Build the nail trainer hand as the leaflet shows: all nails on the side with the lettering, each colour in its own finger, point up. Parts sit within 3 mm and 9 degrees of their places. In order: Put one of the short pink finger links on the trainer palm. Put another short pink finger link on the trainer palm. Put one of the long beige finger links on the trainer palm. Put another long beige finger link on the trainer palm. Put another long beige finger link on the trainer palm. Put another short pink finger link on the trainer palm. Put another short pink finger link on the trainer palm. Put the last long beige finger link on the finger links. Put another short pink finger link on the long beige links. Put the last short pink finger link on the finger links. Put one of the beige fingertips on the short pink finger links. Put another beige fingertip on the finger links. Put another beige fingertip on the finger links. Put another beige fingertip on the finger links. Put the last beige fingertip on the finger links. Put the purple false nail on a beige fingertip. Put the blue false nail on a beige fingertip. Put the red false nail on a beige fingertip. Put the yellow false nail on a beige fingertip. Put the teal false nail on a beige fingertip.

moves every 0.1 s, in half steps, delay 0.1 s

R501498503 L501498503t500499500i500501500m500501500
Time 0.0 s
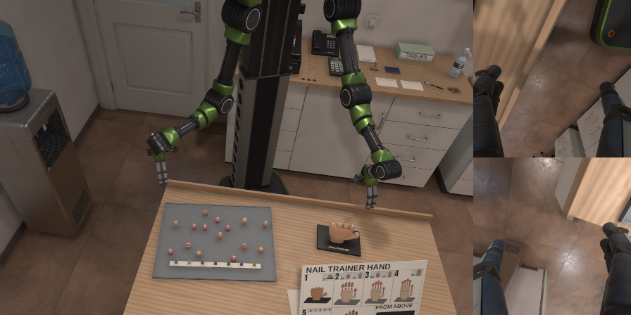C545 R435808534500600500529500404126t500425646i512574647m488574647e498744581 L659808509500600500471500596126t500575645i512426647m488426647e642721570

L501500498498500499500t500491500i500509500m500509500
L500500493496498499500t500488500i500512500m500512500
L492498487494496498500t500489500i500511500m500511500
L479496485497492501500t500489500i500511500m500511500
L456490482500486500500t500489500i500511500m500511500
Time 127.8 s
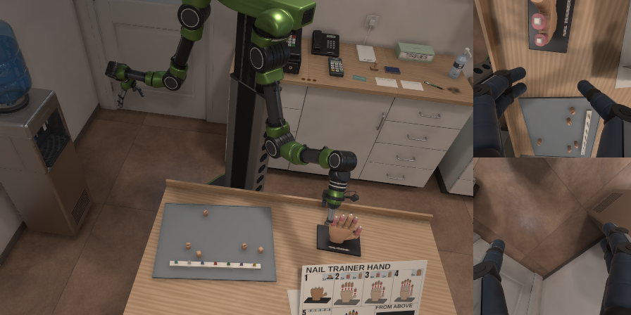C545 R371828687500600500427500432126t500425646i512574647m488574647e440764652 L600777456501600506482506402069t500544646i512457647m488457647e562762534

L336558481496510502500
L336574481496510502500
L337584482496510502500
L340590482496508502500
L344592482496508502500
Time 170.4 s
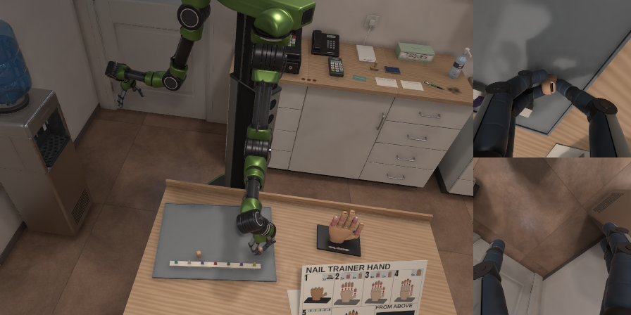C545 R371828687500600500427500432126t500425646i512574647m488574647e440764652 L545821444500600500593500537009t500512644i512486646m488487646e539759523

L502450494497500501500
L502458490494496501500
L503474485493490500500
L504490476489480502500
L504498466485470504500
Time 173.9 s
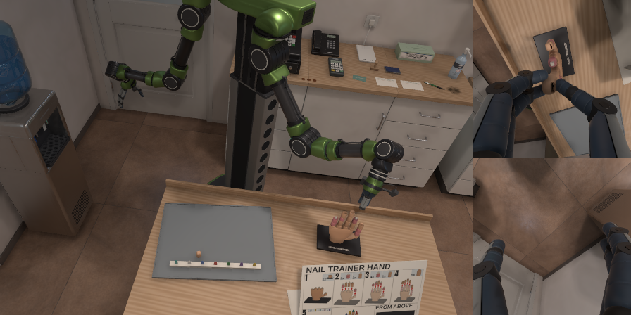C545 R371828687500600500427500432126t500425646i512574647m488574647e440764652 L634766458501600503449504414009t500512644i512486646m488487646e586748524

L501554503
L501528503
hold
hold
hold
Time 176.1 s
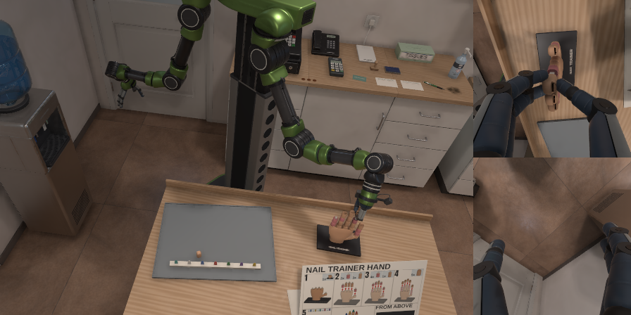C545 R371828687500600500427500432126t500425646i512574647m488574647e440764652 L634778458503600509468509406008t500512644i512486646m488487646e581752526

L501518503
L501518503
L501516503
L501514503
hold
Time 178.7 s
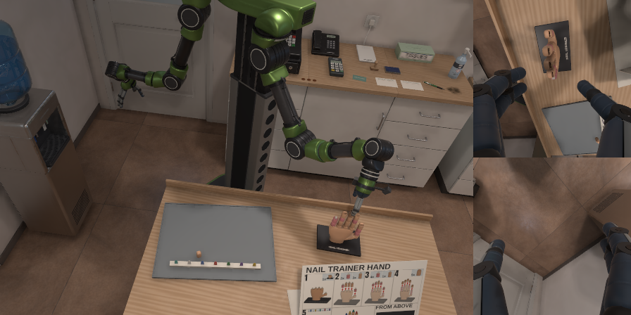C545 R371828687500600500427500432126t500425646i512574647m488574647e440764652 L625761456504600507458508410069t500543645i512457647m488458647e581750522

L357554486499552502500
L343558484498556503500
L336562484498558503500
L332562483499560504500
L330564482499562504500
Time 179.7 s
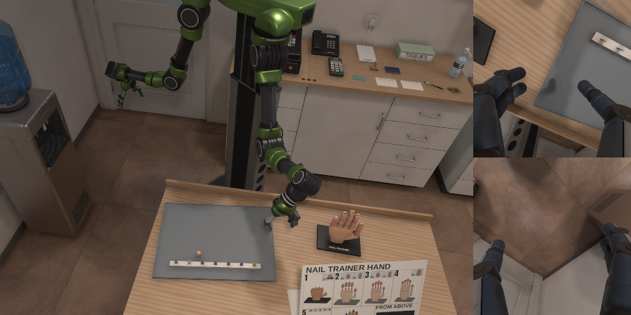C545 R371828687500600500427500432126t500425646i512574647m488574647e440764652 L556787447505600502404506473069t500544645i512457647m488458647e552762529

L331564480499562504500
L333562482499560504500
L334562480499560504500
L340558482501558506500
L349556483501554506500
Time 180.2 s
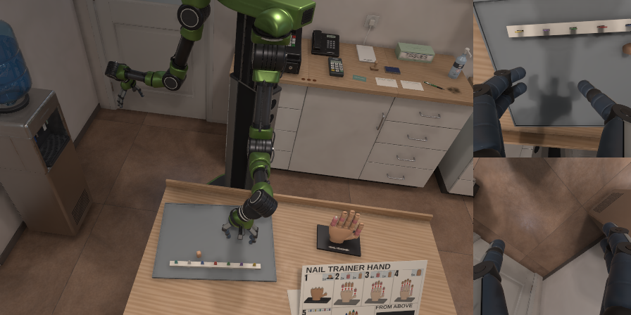C545 R370828687500600500427500432126t500425646i512574647m488574647e440764652 L519801442503600500402503520069t500544645i512457647m488458647e541760524

L367548486499548504500
L385542486499542504500
L410532489501534503500
L431524491501526503500
L453516494499518502500
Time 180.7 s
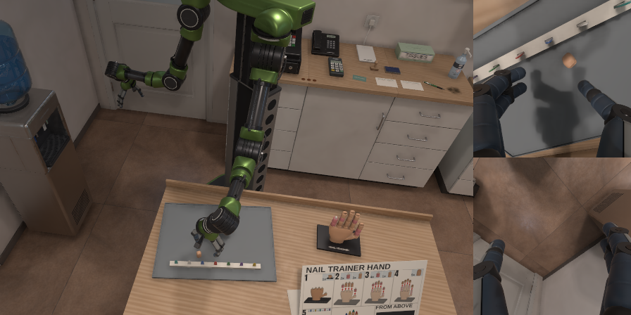C545 R370828687500600500427500432126t500425646i512574647m488574647e440764652 L490812439501600500415501553069t500544645i512457647m488458647e529752512

L471508497499510502500
L486504500
L496500499500502500500
hold
hold
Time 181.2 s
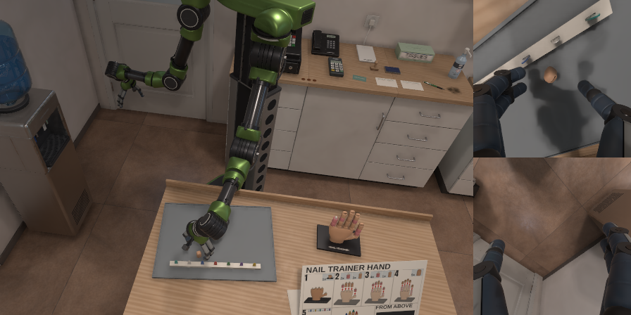C545 R370828687500600500427500432126t500425646i512574647m488574647e440764652 L483815438500600500420500560069t500544645i512457647m488458647e525749508

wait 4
L503498502
hold
hold
hold
L502506501t500491500i500508500m500508500
L502514501499502502500t500488500i500512500m500512500
L502522501t500488500i500512500m500512500
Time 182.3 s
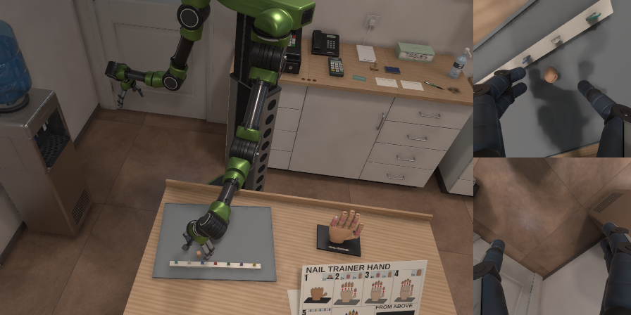C545 R370828687500600500427500432126t500425646i512574647m488574647e440764652 L483815437501600500420501560067t500542645i512458647m488459647e525749508

L503526502501502503500t500488500i500512500m500512500
L504526501t500488500i500513500m500513500
L503524502t500488500i500513500m500513500
L502516501t500488500i500513500m500513500
L500510500t500497499i500503499m500503499
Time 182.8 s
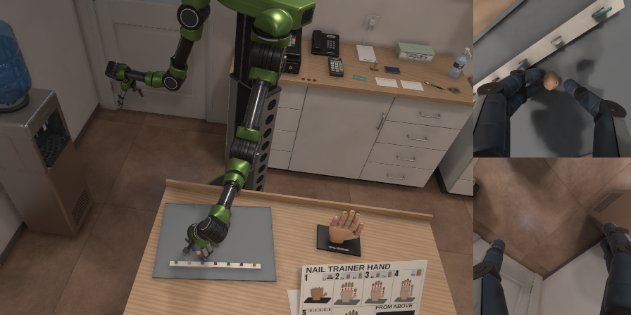C545 R370828687500600500427500432126t500425646i512574647m488574647e440764652 L484820438499600500421499561028t500523645i512478647m488478647e525748507

Lt500491497i500507497m500508497
Lt500499499i500502499m500502499
L502498501t500493498i500507498m500507498
Lt500488496i500511497m500510497
Lt500484493i500513495m500513495
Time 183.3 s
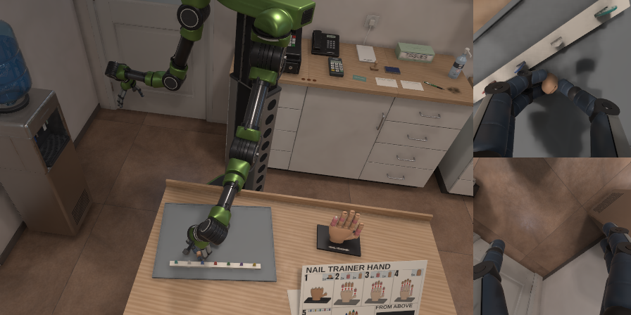C545 R370828687500600500427500432126t500425646i512574647m488574647e440764652 L483822437499600500421499561012t500515644i512485646m488486646e524747507

hold
Lt500486494m500511496
L502496501i500513495
L502490501
L502482501
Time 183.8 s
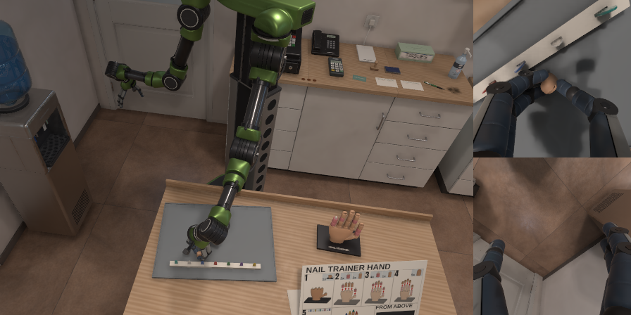C545 R370828687500600500427500432126t500425646i512574647m488574647e440764652 L483822437499600500421499561008t500513643i512487646m488488645e525747507

L503474502
L509470504500496500500
L521474505500490500500
L536478508500480500500
L561480510500468500500
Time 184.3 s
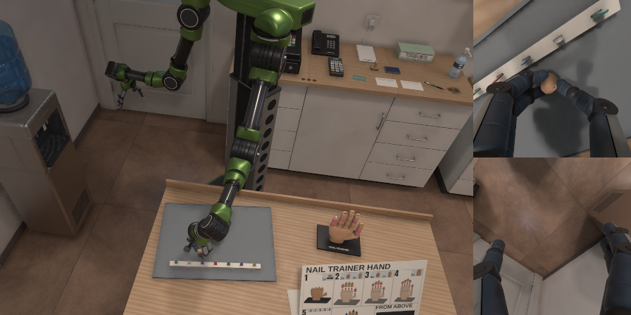C545 R370828687500600500427500432126t500425646i512574647m488574647e440764652 L485817438499600500419499559008t500513643i512487646m488488646e526749509

L585476515499454497500
L614470518499438497500
L635464523501426498500
L656460528500416500500
L666456530500408500500
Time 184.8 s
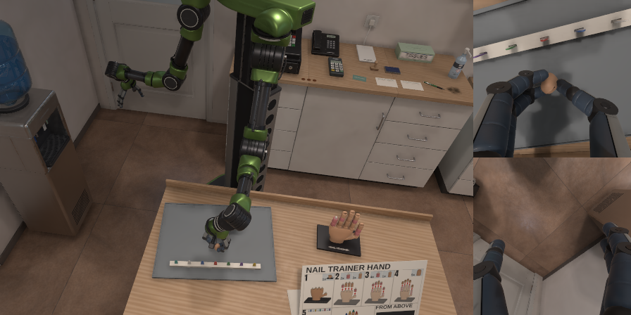C545 R371828687500600500427500432126t500425646i512574647m488574647e440764652 L504811441500600500403501526008t500513643i512487646m488488646e536758521

L674454530499404497500
L676452530501402496500
L676452530502402497500
L678454528502402497500
L678454528501402498500
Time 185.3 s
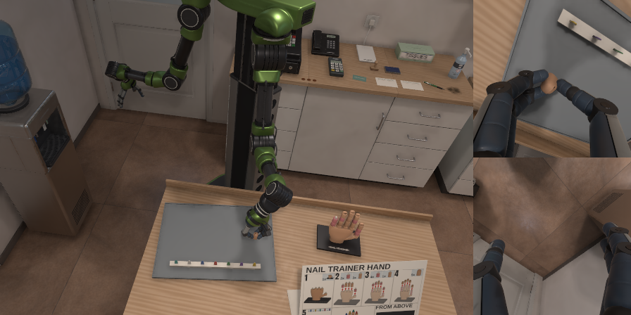C545 R371828687500600500427500432126t500425646i512574647m488574647e440764652 L541801448501600501410501456008t500513643i512487646m488488646e546765538

L679454529502402497500
L679452529502402497500
L679454529502404497500t500488495
L673454527502406497500
L666456527502410497500
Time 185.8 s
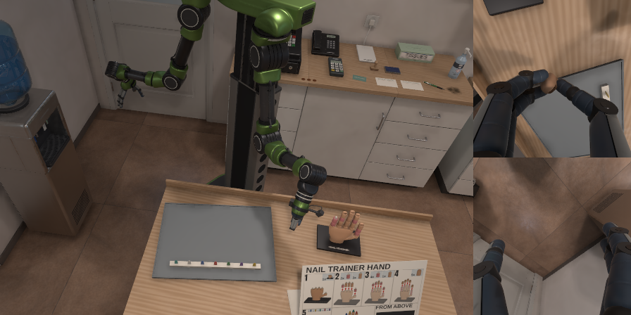C545 R371828687500600500427500432126t500425646i512574647m488574647e440764652 L579791455500600502463502407008t500513643i512487646m488488646e553766543

L651460524502418497500
L633466522502428497500
L605474517501444498500
L580480511501458498500
L551486506501472498500
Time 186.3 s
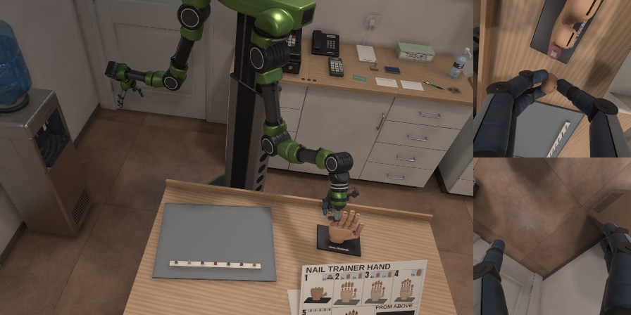C545 R371828687500600500427500432126t500425646i512574647m488574647e440764652 L610783460498600503521503402008t500513643i512487646m488488646e561763539

L531490504501482498500
L515496503501492498500
hold
hold
hold
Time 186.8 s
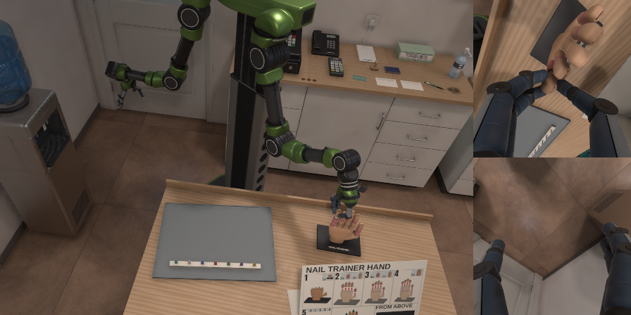C545 R371828687500600500427500432126t500425646i512574647m488574647e440764652 L617781461498600504535504406008t500513643i512487646m488488646e564762537

hold
L500500500501498498500
L500502500501496498500
L500508500503494499500
L502512501
L502516501
L502518501
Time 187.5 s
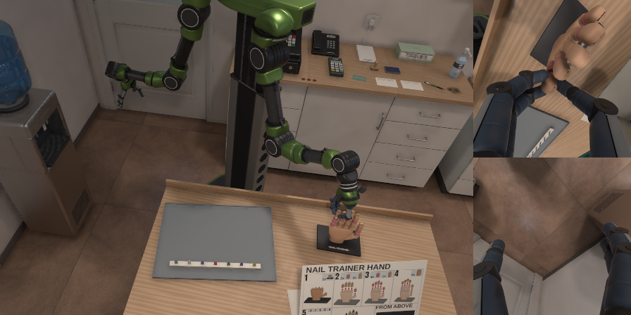C545 R371828687500600500427500432126t500425646i512574647m488574647e440764652 L617782461499600505537505407008t500513643i512487646m488488646e564762537

L502520501
L502518501
L501514503
L501510503
hold
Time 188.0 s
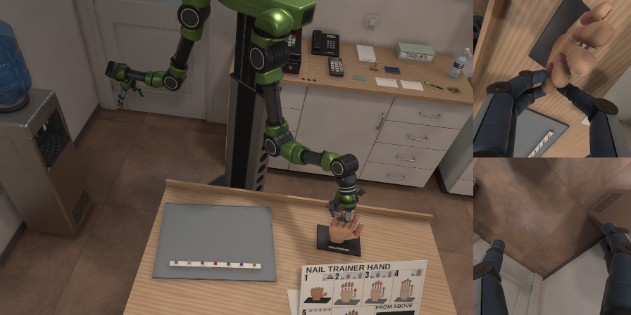C545 R371828687500600500427500432126t500425646i512574647m488574647e440764652 L617786461499600505537505407008t500513643i512487646m488488646e563763538

hold
L502500501t500491496i500510496m500509496
L502498501t500497499i500503499m500503499
L502496501t500501500i500499500m500499500
L502492501t500502500i500498500m500498500
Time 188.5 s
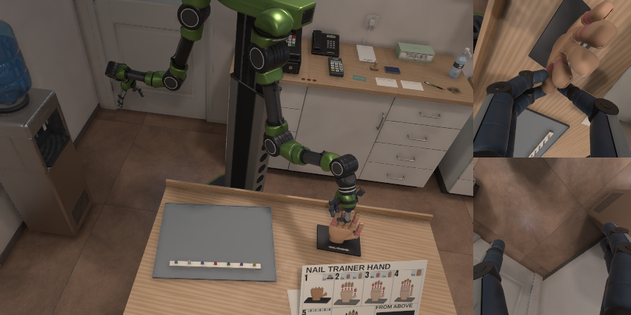C545 R371828687500600500427500432126t500425646i512574647m488574647e440764652 L617787461499600505537505407010t500514644i512486646m488488646e563763538

L502478501t500503500i500497500m500497500
L502462501t500503500i500496500m500496500
L496452499500502500500t500513501i500486501m500485501
L488456496500506500500t500521502i500479501m500478501
L466476489497514501500t500524501i500477500m500476500
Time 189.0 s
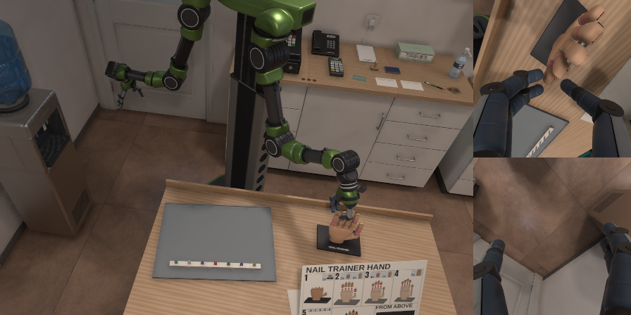C545 R371828687500600500427500432126t500425646i512574647m488574647e440764652 L616780461499600505537505407029t500523645i512477646m488478646e564762536

L442502479494524501500i500484500m500483500
L408528468493536503500
L383542458492548504500
L360554449491558506500
L349558444489564509500
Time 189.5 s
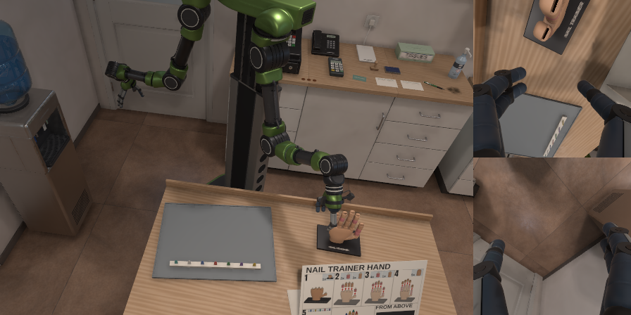C545 R371828687500600500427500432126t500425646i512574647m488574647e440764652 L599783454499600501513501401069t500543645i512458647m488458647e559763537

L343562442489566509500
L341562441488566511500
L340562443489566512500
L340560440491566513500
L341560441493566514500
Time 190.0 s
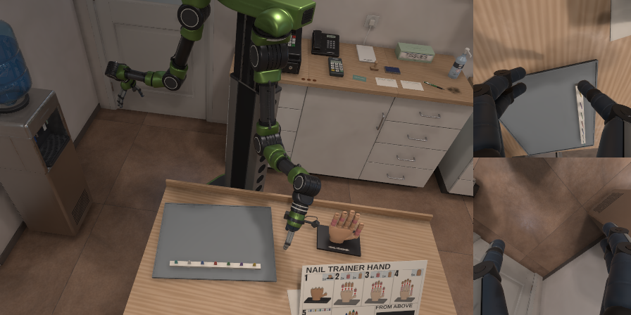C545 R371828687500600500427500432126t500425646i512574647m488574647e440764652 L565797440492600496464494407069t500544645i512457647m488457647e552765539

L344560441494564515500
L359554447495558514500
L378546452496550512500
L407534465496538509500
L437524476497528508500
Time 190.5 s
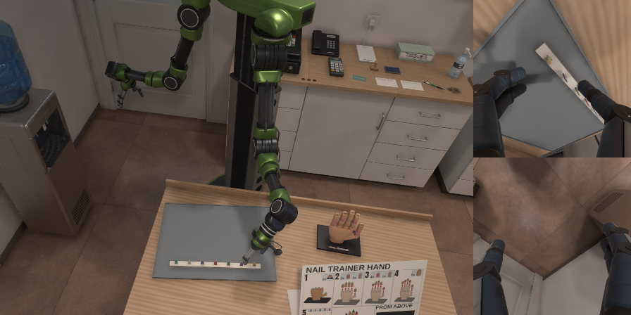C545 R370828687500600500427500432126t500425646i512574647m488574647e440764652 L533809428482598499429487431069t500544645i512457647m488457647e548761527

L465512488
hold
L496500499499502502500
hold
hold
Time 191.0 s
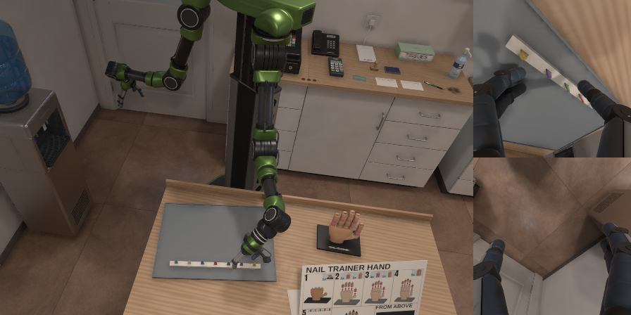C545 R371828687500600500427500432126t500425646i512574647m488574647e440764652 L527811425479598500423484439069t500544645i512457647m488457647e546759522

hold
Lt500487500i500487499m500511500
Lt500487501m500510501
Lt500488501m500510501
Lt500488500i500493500m500509500
Lt500489500m500510500
